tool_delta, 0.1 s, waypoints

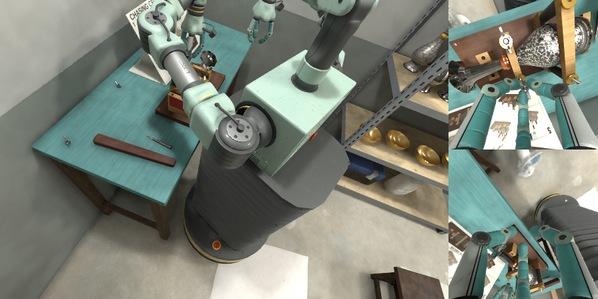R 231 491 913, 0 100 0, 10 0 -100, 28, tips 0 -22 147, 19 11 147, -19 11 147. L -38 544 799, -4 98 -17, -12 -17 -98, 10, tips 0 15 147, 10 -5 146, -12 -6 146. Base. Camera 1522, 15 83 54, 98 -18 0

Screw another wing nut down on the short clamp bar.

R500499501500500500500t500500499i499499500m500500500 L501500500500500500491t500488495i494505497m512513491 B500500500
